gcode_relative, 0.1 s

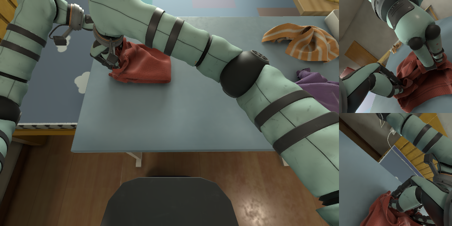R 528 175 838, 5 -19 -98, 25 95 -17, 0, tips 12 29 105, 17 40 105, 3 42 106. L 628 176 835, 4 -30 -95, -24 92 -30, 0, tips 13 -31 105, 18 -43 106, 2 -41 106. Base. Head 0 50. Camera 211 2 1212, 40 0 -92, 0 -100 0

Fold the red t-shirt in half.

T1 G91 G1 X-0.3 Y0.8 Z-3.1 A-0.7 B0.2 C0.4 S0.0
T2 G91 G1 X0.7 Y0.9 Z-2.7 A-0.7 B0.1 C-0.2 S0.0
